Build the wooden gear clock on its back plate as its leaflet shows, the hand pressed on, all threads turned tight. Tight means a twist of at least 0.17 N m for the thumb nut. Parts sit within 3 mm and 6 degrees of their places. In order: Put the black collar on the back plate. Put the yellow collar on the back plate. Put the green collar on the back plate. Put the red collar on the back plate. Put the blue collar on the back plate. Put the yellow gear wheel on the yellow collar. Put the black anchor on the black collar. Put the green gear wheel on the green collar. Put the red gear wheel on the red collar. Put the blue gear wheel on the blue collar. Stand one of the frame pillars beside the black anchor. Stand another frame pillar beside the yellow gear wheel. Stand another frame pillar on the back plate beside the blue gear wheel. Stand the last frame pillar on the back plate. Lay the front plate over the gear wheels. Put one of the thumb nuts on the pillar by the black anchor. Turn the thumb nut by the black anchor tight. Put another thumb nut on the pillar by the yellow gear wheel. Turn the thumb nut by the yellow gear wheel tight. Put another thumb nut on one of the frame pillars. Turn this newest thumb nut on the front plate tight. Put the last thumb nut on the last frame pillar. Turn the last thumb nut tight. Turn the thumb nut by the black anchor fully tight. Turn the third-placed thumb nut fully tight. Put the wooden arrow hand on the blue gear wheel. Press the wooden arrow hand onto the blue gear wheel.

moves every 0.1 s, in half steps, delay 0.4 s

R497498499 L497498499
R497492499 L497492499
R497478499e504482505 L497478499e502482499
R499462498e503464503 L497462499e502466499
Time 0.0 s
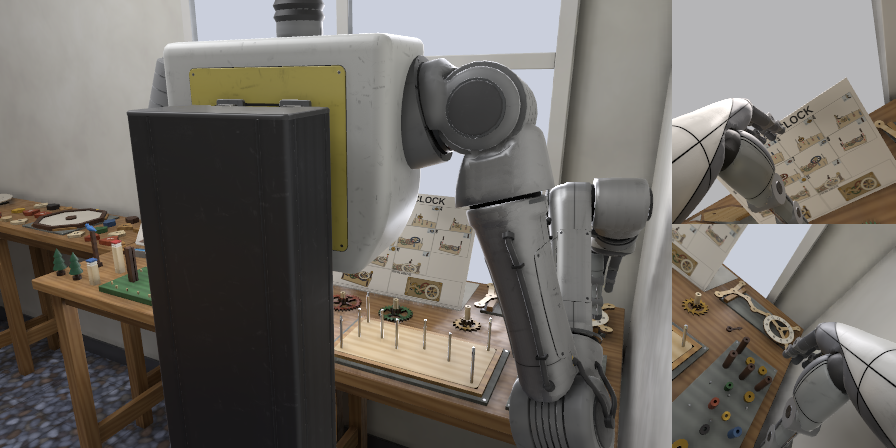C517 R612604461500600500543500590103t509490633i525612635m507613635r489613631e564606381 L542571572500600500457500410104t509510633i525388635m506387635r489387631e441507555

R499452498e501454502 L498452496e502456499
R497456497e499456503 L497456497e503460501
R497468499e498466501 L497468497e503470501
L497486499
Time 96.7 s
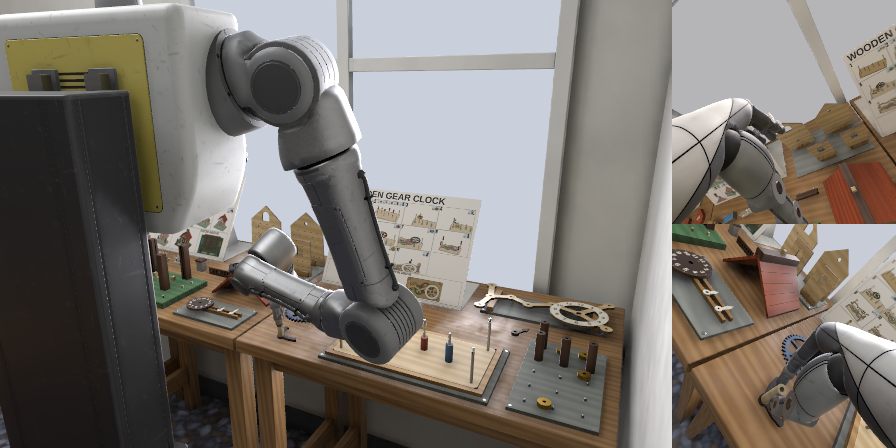C517 R462642523500600500508500600003t516535635i517563636m507547580r489544572e513596427 L426561593500600500467500406104t509510633i525388635m506387635r489387631e331493550

Rt502518494i503483493r500500497
R501494497t501517494m500500496r500500497
R501486497t501518494i502483493m500500497r500500497
R501474497t502518494m500500497r500500497
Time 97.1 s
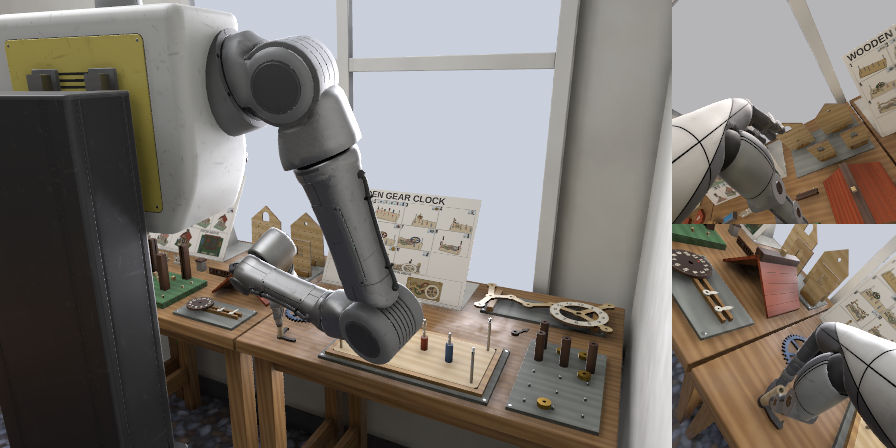C517 R462642523500600500508500600001t516537634i518561636m507547578r489544570e513596427 L426561593500600500467500406104t509510633i525388635m506387635r489387631e331493550

R501466497t501518494m500500497r500500497
R499462498t501518494m500500497r500501497
R501466497t501518494m500500497r500501497
R501476497t501518494m500500497r500501497
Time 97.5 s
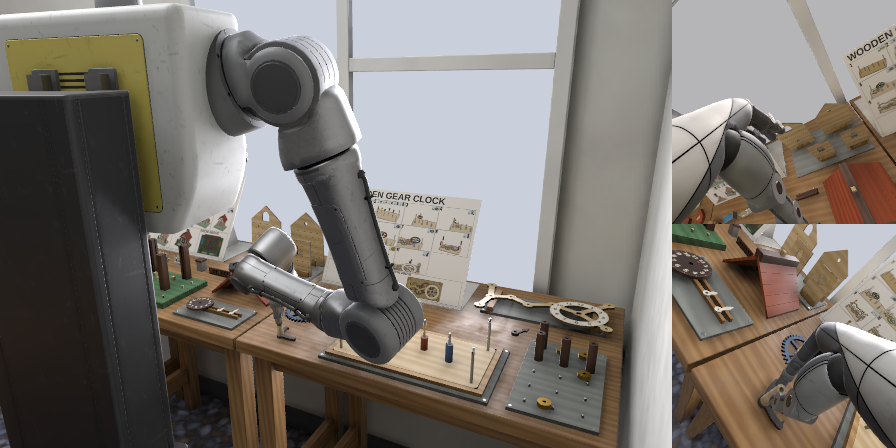C517 R462640523500600500508500600000t516537634i517560635m507547575r489544567e513596428 L426561593500600500467500406104t509510633i525388635m506387635r489387631e331493550

Rt501518494m500500497
Rt501518494m500501498r500501498
Rt501518494m500501498
Rt501518494m500501499r500501499
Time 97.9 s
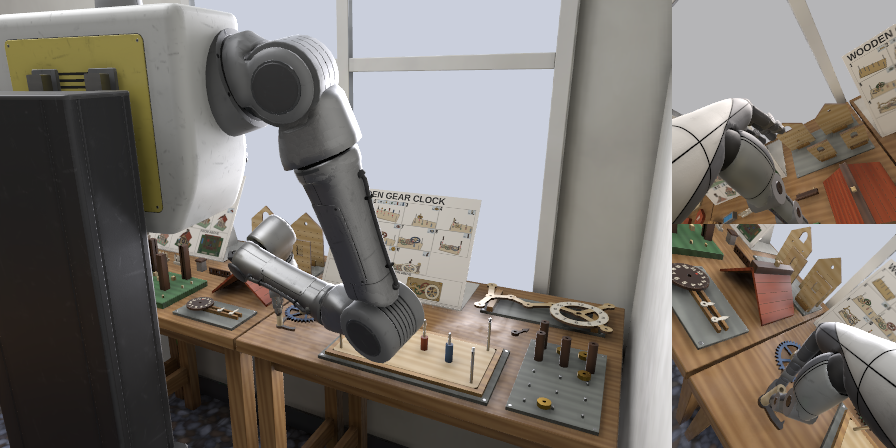C517 R462633523500600500508500600001t516537634i517560635m507547571r489545563e514596429 L426561593500600500467500406104t509510633i525388635m506387635r489387631e331493550

R499484498t501518494m500501499
R499462498t501518494
R504438498t501518494e510494524
R507420497t501518494
R534428492500510500500t501518494
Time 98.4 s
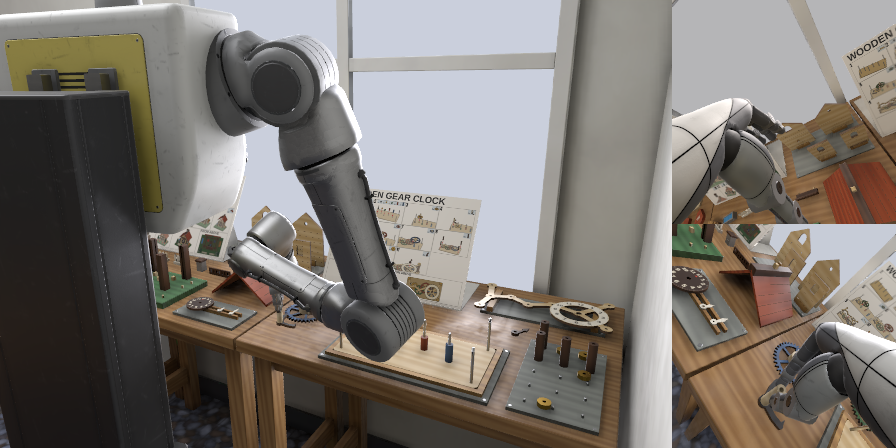C517 R462633523500600500508500600001t516537634i517560635m507548568r489546561e513596429 L426561593500600500467500406104t509510633i525388635m506387635r489387631e331493550

R572450485500526500500t501518494
R604476478498538501500t501518494e525494466
R616490476500540500500t501518494e528492458
R620498476499542498500t501518494e527492456
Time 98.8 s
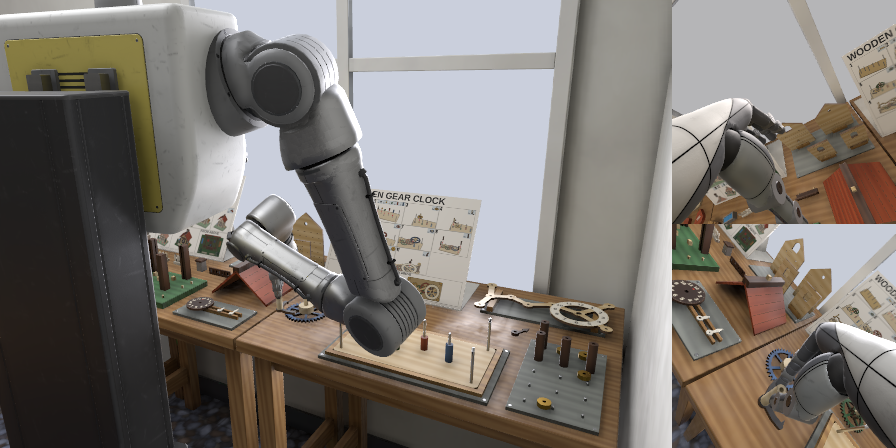C517 R463620523500600500508500600001t516537634i517560635m507549568r489546560e515595432 L426561593500600500467500406104t509510633i525388635m507387635r489387631e331493550

R618500477502542499500t501518494e523492456
R608500479502538499500t501518494e521490461
R596502480502534499500t501518494e517492467
R574508484502526499500t501518494
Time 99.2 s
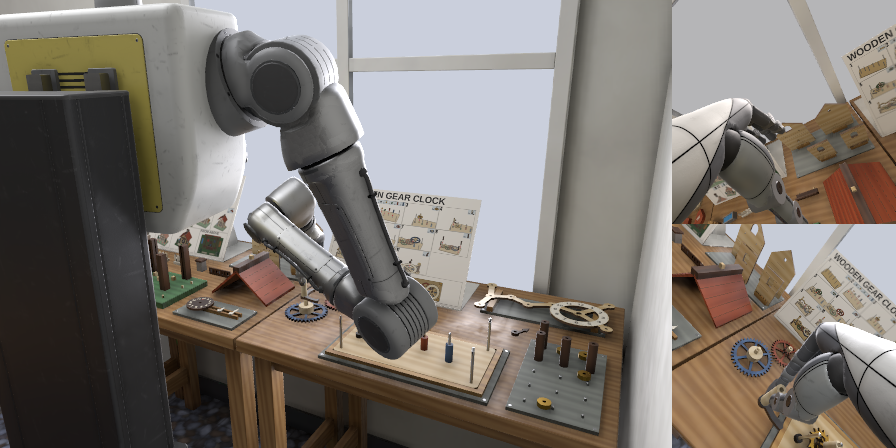C517 R486615519499600500536500593001t516537634i517560635m507549568r489546560e520594424 L426561593500600500467500406104t509510633i525388635m506387635r489387631e331493550

R547518489502516499500t501518494
R524518494499508498500t501518494
R509512496499504498500t501518494
Rt501518494
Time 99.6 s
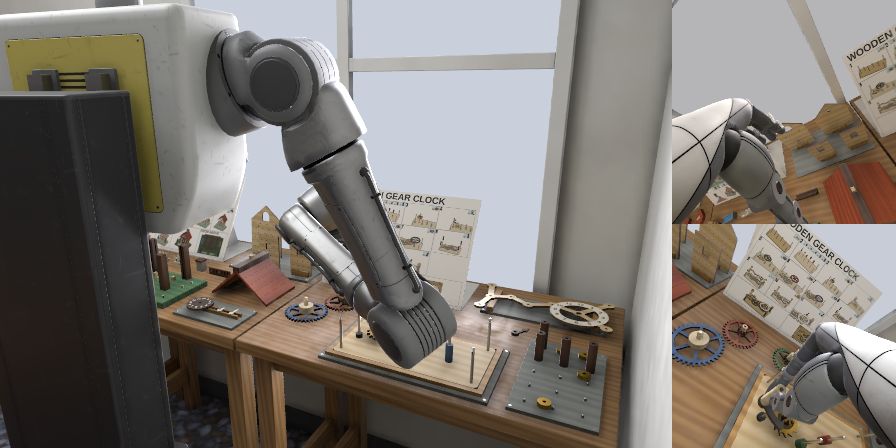C517 R504616516498600501555500583001t516537634i517560635m507549568r489546560e524592416 L426561593500600500467500406104t509510633i525388635m506387635r489387631e331493550

Rt501518494
R499498498t501518494
R499500498t501518494
R498502496502500499500t500518494
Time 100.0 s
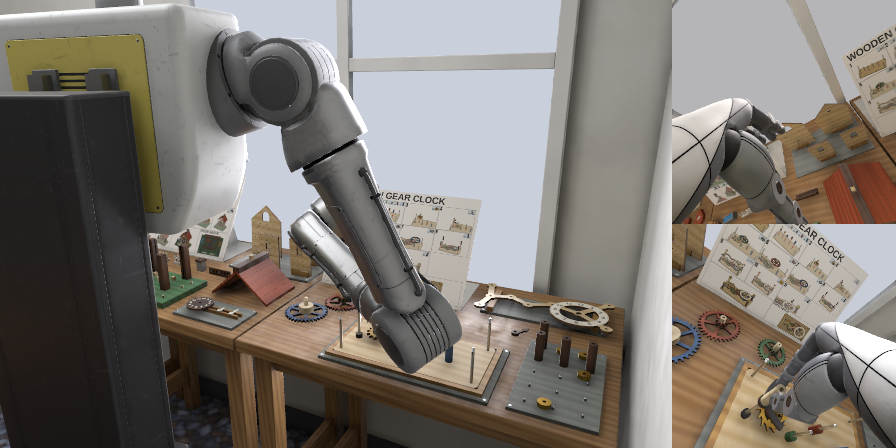C517 R509619515499600501560500580001t516537634i517560635m507549568r489546560e524592414 L427561593500600500467500406104t509510633i525388635m506387635r489387631e331493550

R498504496t500518494
R498506496t500518494
R499508498t500518494
R499510498t500518494
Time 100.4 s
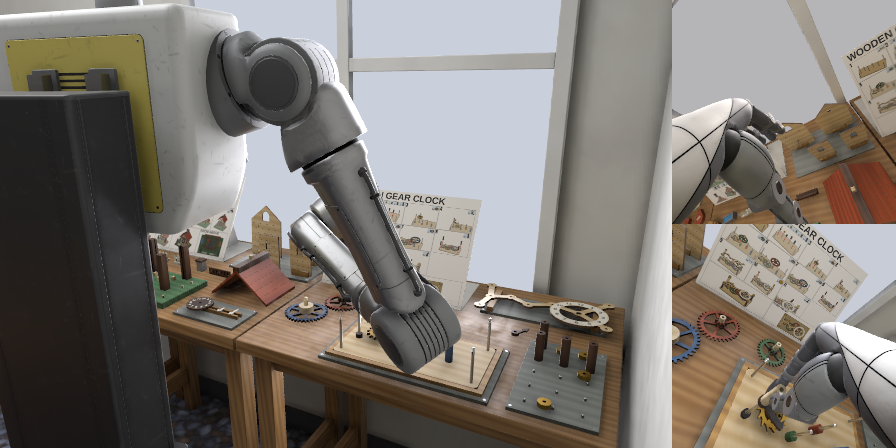C517 R509619515499600502560499580001t516537634i517560635m507549568r489546560e524592414 L427561593500600500467500406104t509510633i525388635m506387635r489387631e331493550

R499508498t500518494
Rt500518494
Rt500518494
Rt500518494
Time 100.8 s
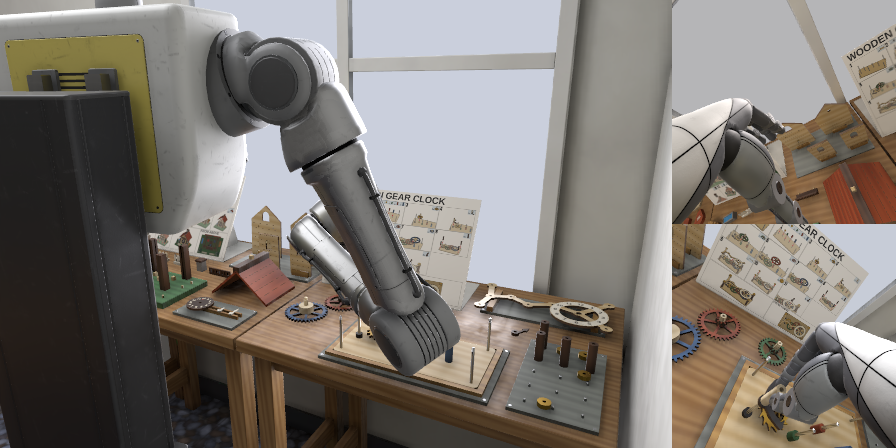C517 R509621515499600502560499580001t516537634i517560635m507549568r489546560e523592413 L426561593500600500467500406104t509510633i525388635m506387635r489387631e331493550

Rt500518494
R501502497t500518494
R501508497503500501500t500518494
R499516498t500518494
R499524498t500518494
R499536498t500518494
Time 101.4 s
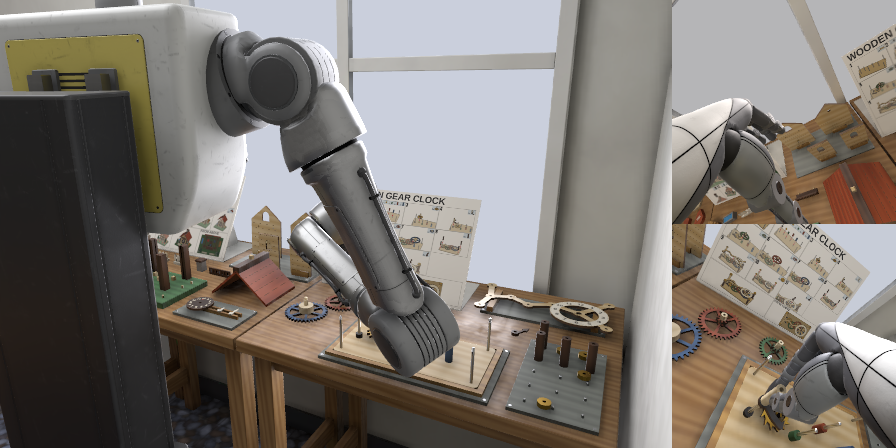C517 R509622515499600502560499580001t516537634i517560635m507549568r489546560e523592412 L426561593500600500467500406104t509510633i525388635m506387635r489387631e331493550

R499546498t500518494
R499548498t500518494e495500493
R498540496t500518494e498500496
R498524496t500518494
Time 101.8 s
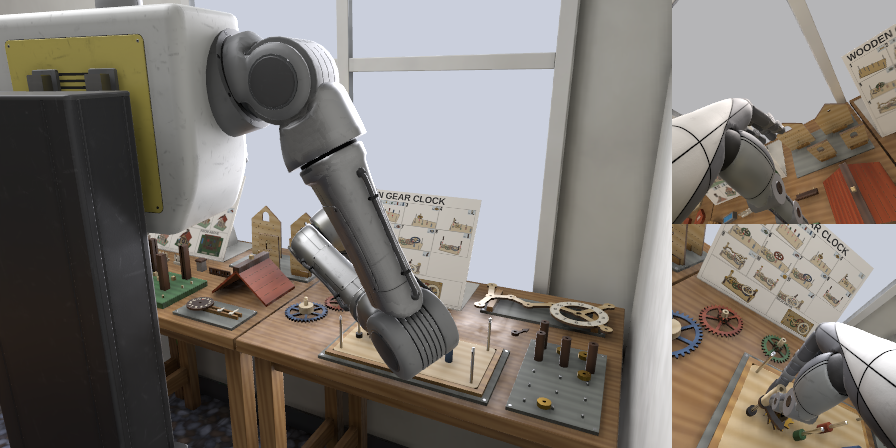C517 R509628515499600503560498580001t516537634i517560635m507549568r489546560e522593411 L426561593500600500467500406104t509510633i525388635m506387635r489387631e331493550

Rt500518494
R499500498t500518494
Rt500518494
Rt500517495
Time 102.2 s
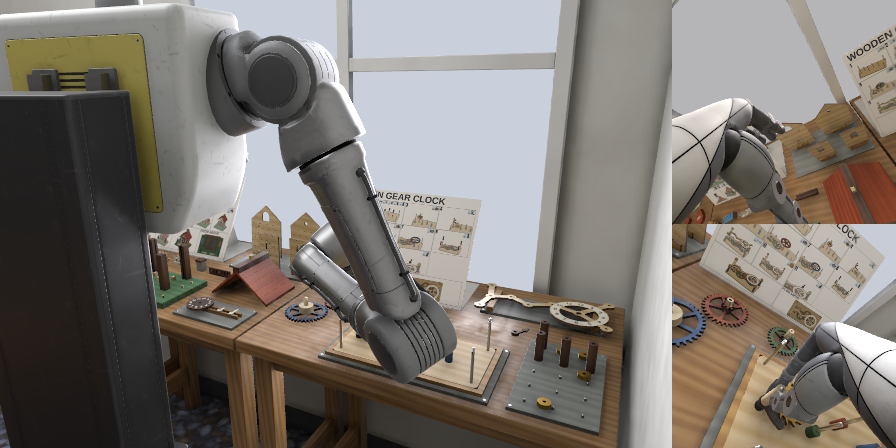C517 R509635515499600503560498580001t516537634i517560635m507549568r489546560e521593409 L427561593500600500467500406104t509510633i525388635m506387635r489387631e331493550

Rt500508498i502492498
Rt500499500i500499500
Ri500501500
Rt500499500
Ri500501499
Rt500499500
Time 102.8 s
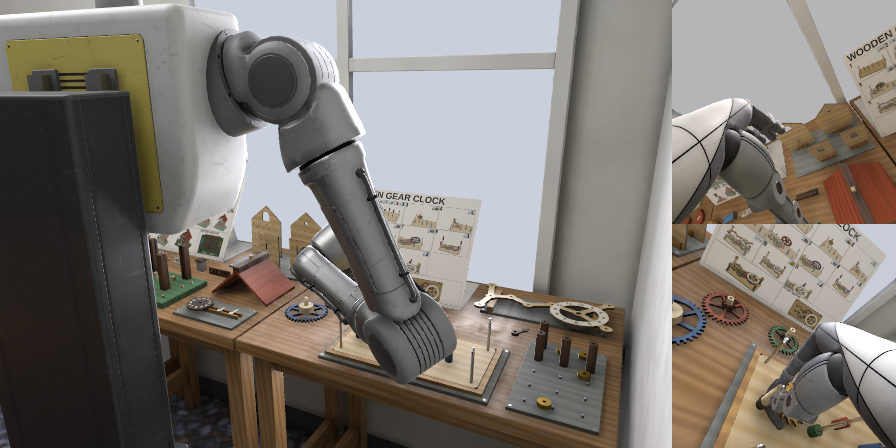C517 R509635515499600503560498580002t516537634i517561636m507549568r489546560e521593409 L427561593500600500467500406104t509510633i525388635m506387635r489387631e331493550

Rt499495499i499506499m500500501r500500501
Rt499493500i499510500m500498504r500498505
Rt499495500i499508500m500497506r500499506
Rt500499500i500503500m499500506r500499506
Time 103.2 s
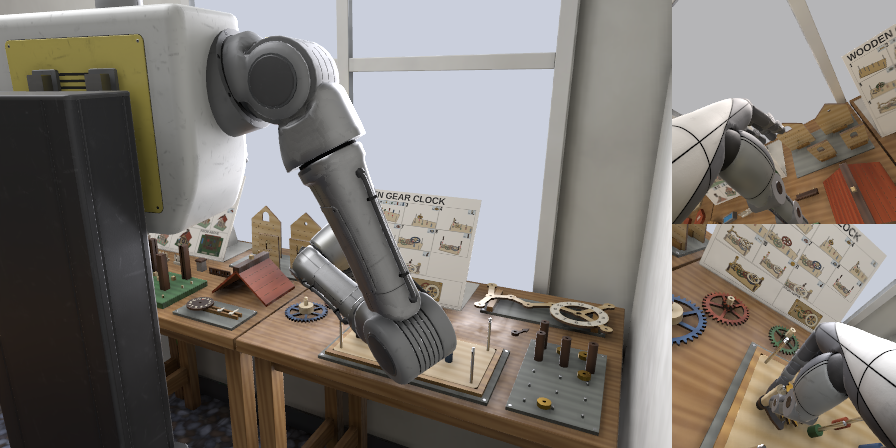C517 R508635515499600503560498580004t516535635i517563636m507549568r489546560e521593409 L426561593500600500467500406104t509510633i525388635m507387635r489387631e331493550

Rm500500504r500499506
Ri500499500
Rm500500502r500499503
Rm500500502
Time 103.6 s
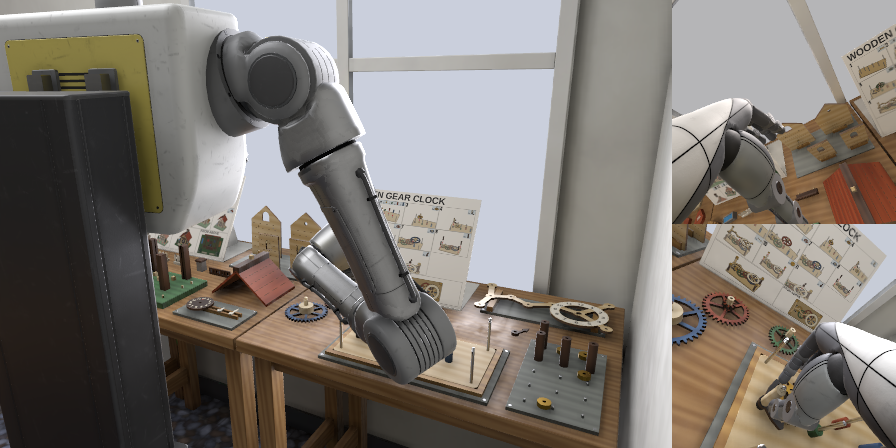C517 R508635515499600503560498580013t515529634i516572635m507546572r489545565e521593409 L426561593500600500467500406104t509510633i525388635m507387635r489387631e331493550

Ri500501500m499500505r500500501
R499482498t500501500i500499500
R501458497t500506499i500494499m500500502r500500499
R512442514499490498500t500501500i499499500m500500501r500500501
R530442542497476499500t500503499i500497499r499500500
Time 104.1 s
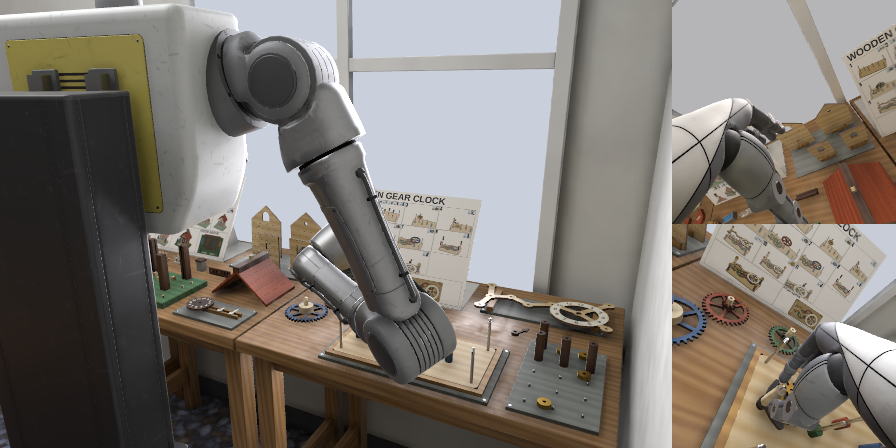C517 R508635515499600503560498580012t515530634i517571635m507547577r489543571e521593409 L426561593500600500467500406104t509510633i525388635m506387635r489387631e331493550

R552458572497458499500t500498501i500502501r500500501e590454566
R567480593496444500500e610434576
R578494604497438499500e609422580
R579498606500436500500t500499500
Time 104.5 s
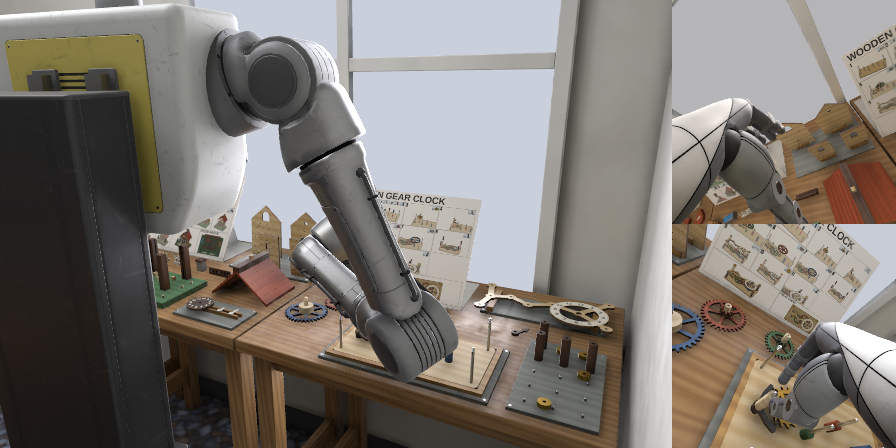C517 R511626519500600502554498584008t516533634i516569635m507547580r489543571e526591413 L426561593500600500467500406104t509510633i525388635m506387635r489387631e331493550

R570508594501436502500
R558522576503438501500
R538538549503448501500
R519546520503460501500
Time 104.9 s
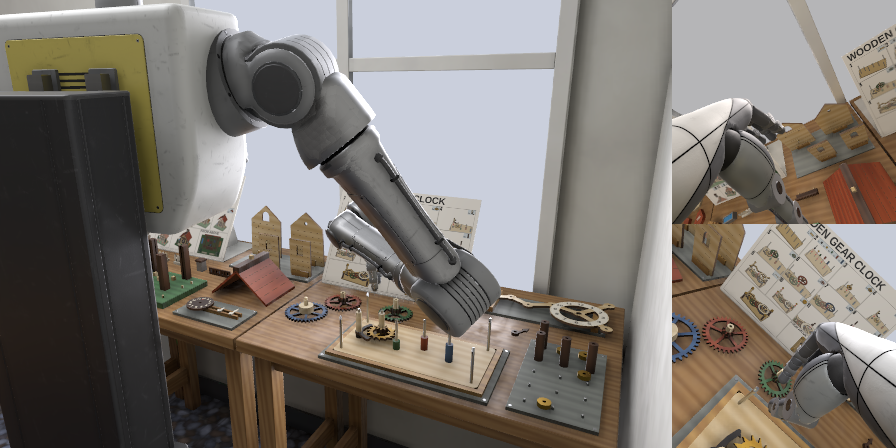C517 R525624539500600499515501599011t515531634i517570636m507546580r489543572e547576429 L427561593500600500467500406104t509510633i525388635m506387635r489387631e331493550

R505536502503476501500
R500518496
hold
R499500498500500500500
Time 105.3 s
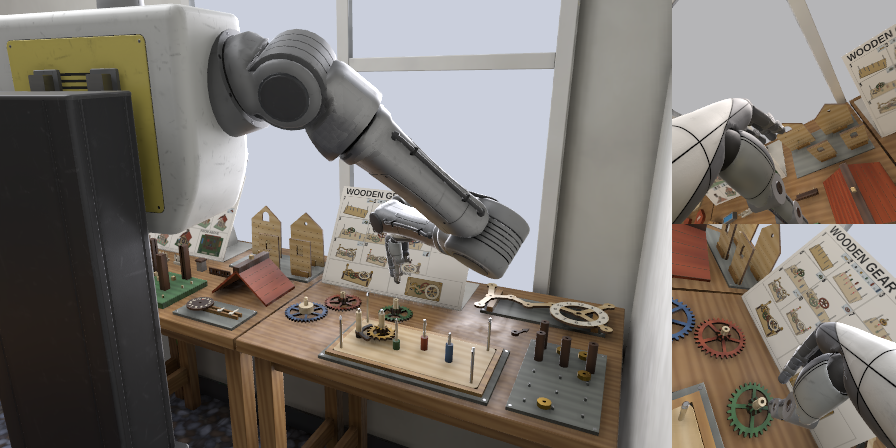C517 R533629550500600499481501598011t515531634i517570636m507546580r489543572e556564441 L427561593500600500467500406104t509510633i525388635m506387635r489387631e331493550

hold
hold
R497512497
R496530495
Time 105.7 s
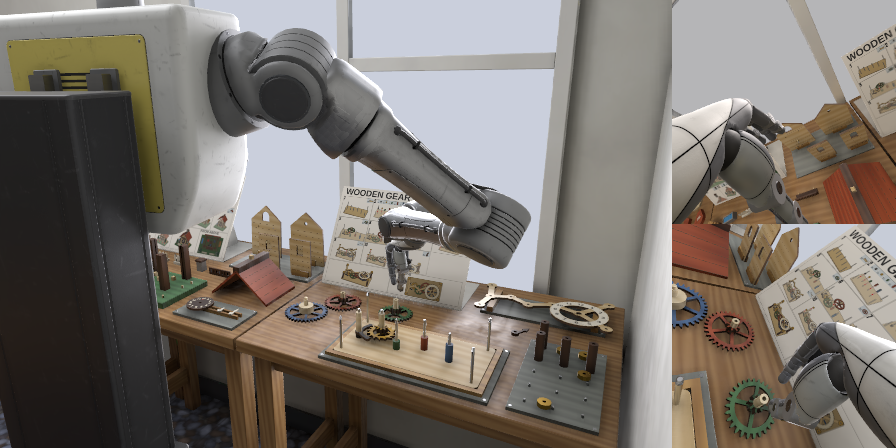C517 R534633550500600500474500596011t515531634i517570636m507546580r489543572e556564441 L427561593500600500467500406104t509510633i525388635m506387635r489387631e331493550

R496542495499498498500
R497538497
R497532499
R497526497
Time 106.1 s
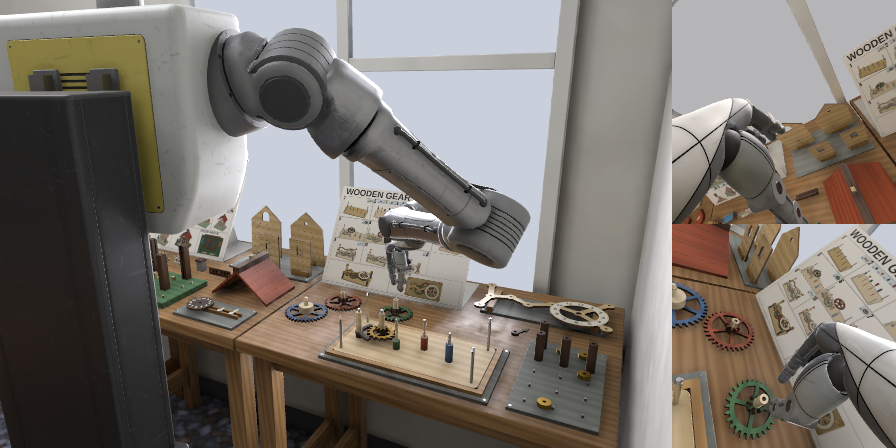C517 R534635550500600500474500596011t515531634i517570636m507546580r489543572e555565442 L427561593500600500467500406104t509510633i525388635m506387635r489387631e331493550

R498518496
hold
R499500498
hold
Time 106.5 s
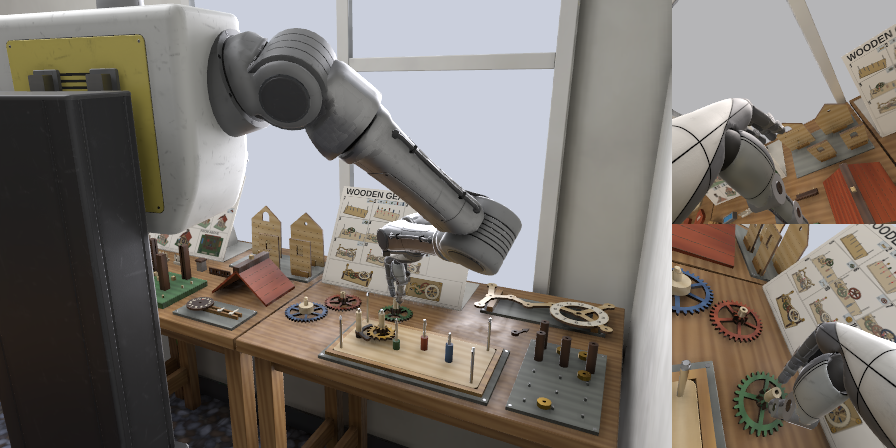C517 R533643550500600499473501596011t515531634i517570636m507546580r489543572e552568443 L427561593500600500467500406104t509510633i525388635m507387635r489387631e331493550

hold
hold
hold
R497498499
hold
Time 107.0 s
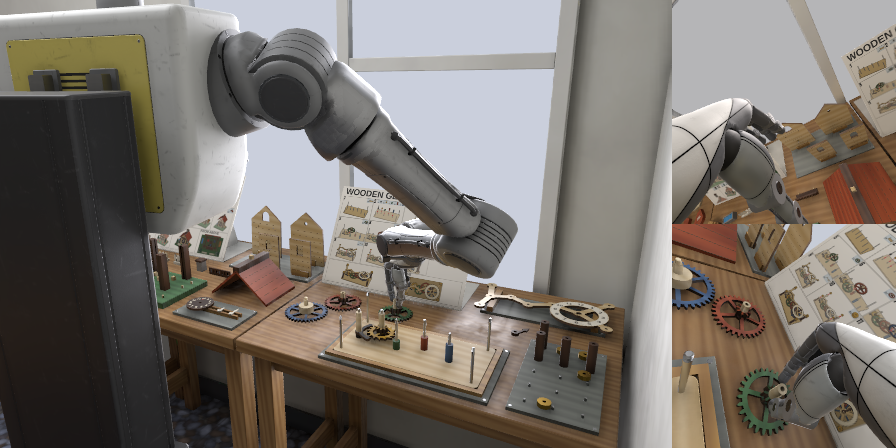C517 R533645550500600500473500596011t515531634i517570636m507546580r489543572e552568443 L427561593500600500467500406104t509510633i525388635m506387635r489387631e331493550

hold
Ri500498500
Rt501504500i500495500
Rt501505500i500494500
Ri501493500
Rt501504500i501493500
Rt501504500i501493500
Rt500503499i500495498
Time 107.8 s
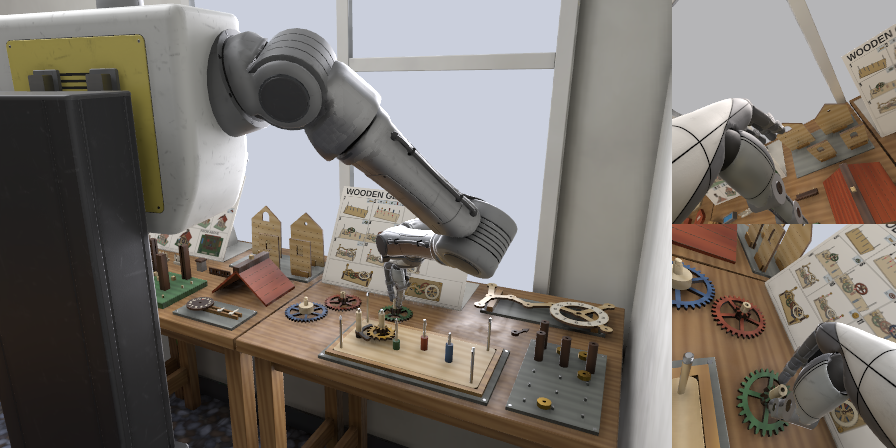C517 R533645550500600500473500596008t516533634i517567636m507546580r489543572e552568443 L427561593500600500467500406104t509510633i525388635m507387635r489387631e331493550

Rt501509497i502490496m500500498r500500498
Rt502516494i503484493m500500496r500500497
R499492498t502518494r500500497
R497484497t501518494i502483493m500500497r500500497
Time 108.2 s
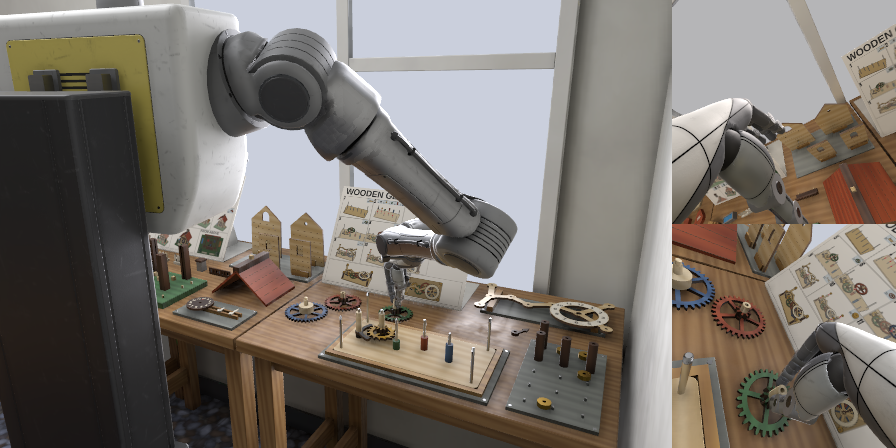C517 R533645550500600500473500596002t516536635i517562637m507547580r489543572e552568443 L427561593500600500467500406104t509510633i525388635m506387635r489387631e331493550

R499474498t501517494m500500497r500500497
R499466498t501517494m500500497r500500497
R499462498t502517495m500500497r500500497
R499464498t502517495m500500497r500501497
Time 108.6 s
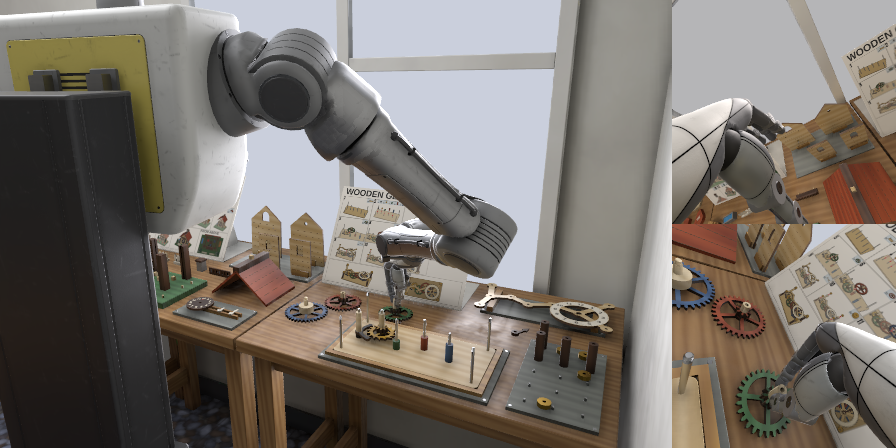C517 R533644550500600500473500596000t516537634i518561636m507547576r489543569e552568443 L427561593500600500467500406104t509510633i525388635m506387635r489387631e331493550

R499476498t502517495m500500497r500501497
R499488498t502517494i503484494m500500497r500501497
Rt502517494m500500497
Rt502517494m500501497r500501498
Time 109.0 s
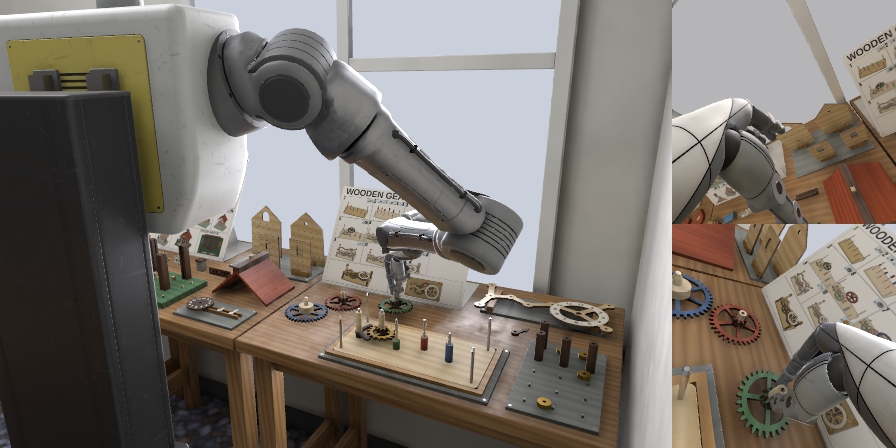C517 R533637550501600500473500596001t516537634i517560635m507547573r489544564e555566442 L427561593500600500467500406104t509510633i525388635m507387635r489387631e331493550

Rt502516494i503483493
R499484498t501516494m500501499r500502499
R499460498t501516494
R500434496t502517494
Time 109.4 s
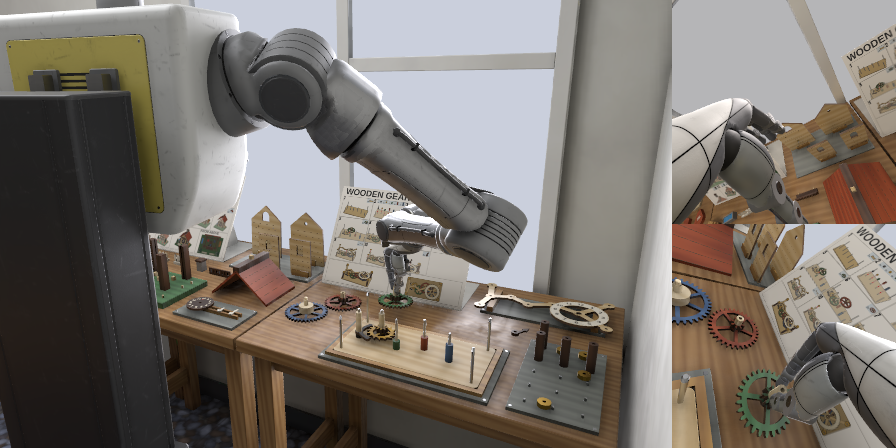C517 R533635550500600500473500596000t516537634i518561636m507547570r489545562e555565442 L427561593500600500467500406104t509510633i525388635m506387635r489387631e331493550

R498416490t502517495
R495426463500520500500t502517495
R490454424499550503500t502517495
R487482391499572503500t502517494
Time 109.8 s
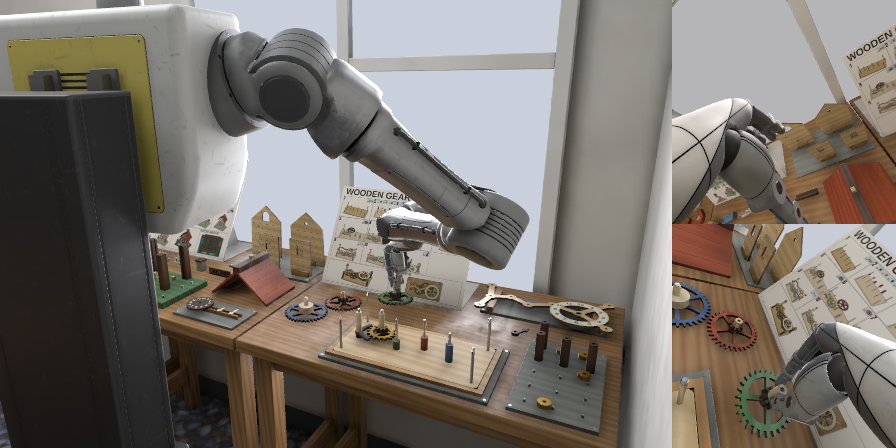C517 R533631550501600500473500596001t516537634i519560636m507548568r489547560e558562441 L427561593500600500467500406104t509510633i525388635m506387635r489387631e331493550

R486492378500582500500
R485498376499582498500
R486502378499582498500
R488502388499574498500
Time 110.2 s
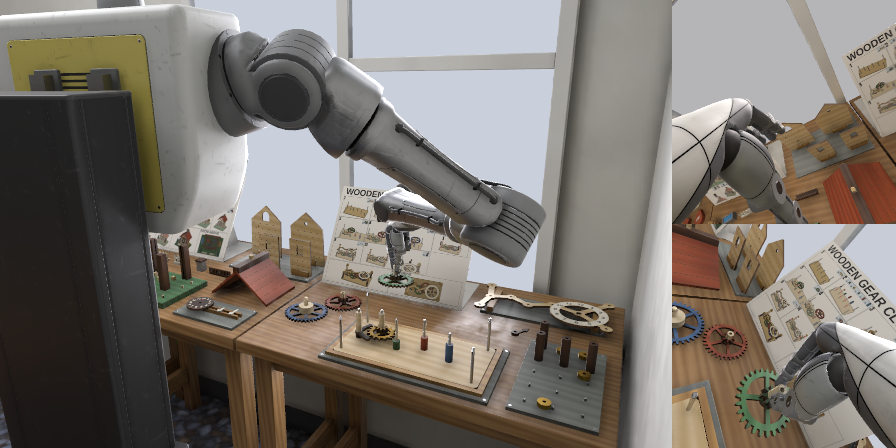C517 R532618537499600500501500600001t516537634i519561636m507548568r489547560e557566427 L427561593500600500467500406104t509510633i525388635m506387635r489387631e331493550

R488502399498566496500
R491510421498552496500
R493522447499534498500e457522475
R495522472497518499500
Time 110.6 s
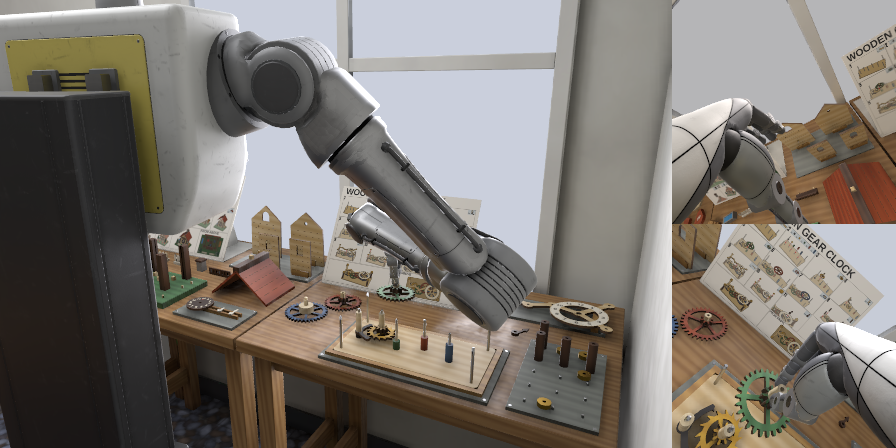C517 R530617516499600501549500587001t516537634i519561636m507548568r489547560e542579407 L427561593500600500467500406104t509510633i525388635m506387635r489387631e331493550

R497512488
R498504496
hold
hold
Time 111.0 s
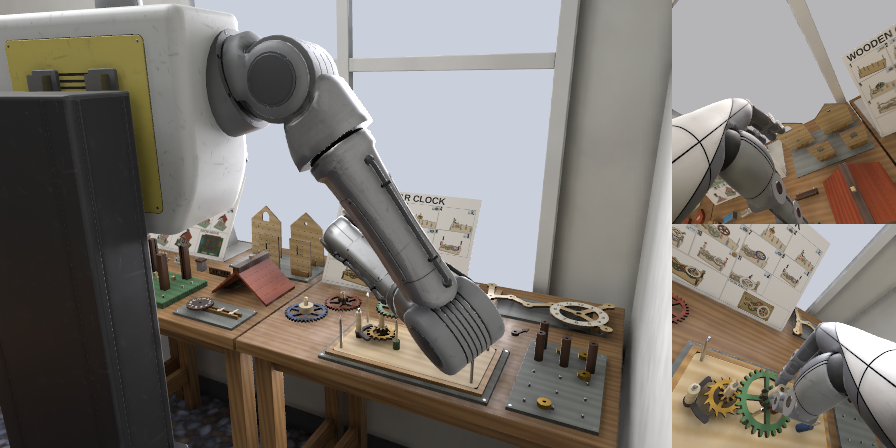C517 R528620502501600501573499568001t516537634i519561636m507548568r489547560e533585400 L426561593500600500467500406104t509510633i525388635m506387635r489387631e331493550

hold
R499500498501504497500
R499502498500508496500
R498504496500510496500
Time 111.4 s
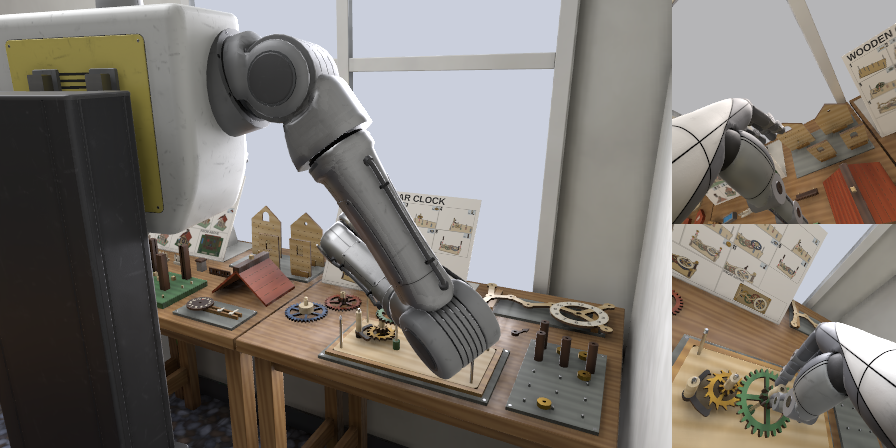C517 R528621501501600500574499567001t516537634i519561636m507548568r489547560e533585400 L427561593500600500467500406104t509510633i525388635m506387635r489387631e331493550

R498504496499508498500
R498504496499504498500
R499504498
R499508498
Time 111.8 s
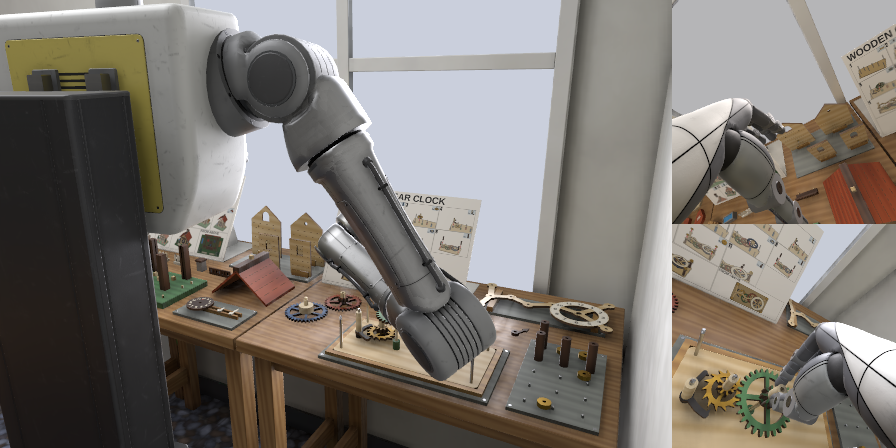C517 R528622501503600500578497563001t516537634i519561636m507548568r489547560e531586401 L427561593500600500467500406104t509510633i525388635m506387635r489387631e331493550

R501510497
R501508497
hold
hold
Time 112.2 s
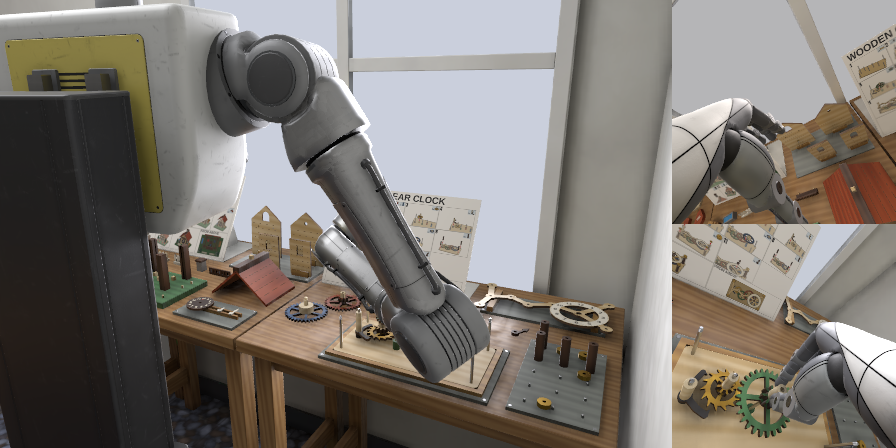C517 R528623501504600499578497562001t516537634i519561636m507548568r489547560e530587401 L427561593500600500467500406104t509510633i525388635m507387635r489387631e331493550

hold
R499504498
R499510498499500498500t504517494i501484494
R497516499498502496500
R497520499t505517494
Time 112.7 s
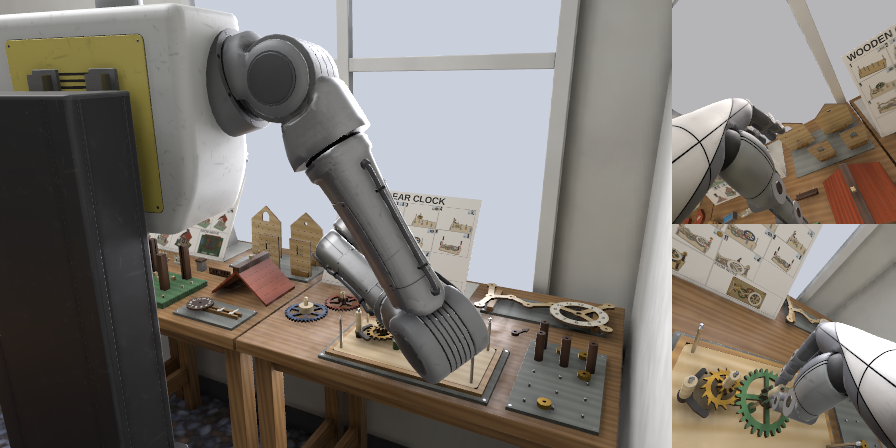C517 R528624501504600499578497562001t516537634i519561636m507548568r489547560e529587401 L427561593500600500467500406104t509510633i525388635m507387635r489387631e331493550

R499530498t505517495
R501540497t505516495
R501538497t504516494e500500500
R501530497t505517494
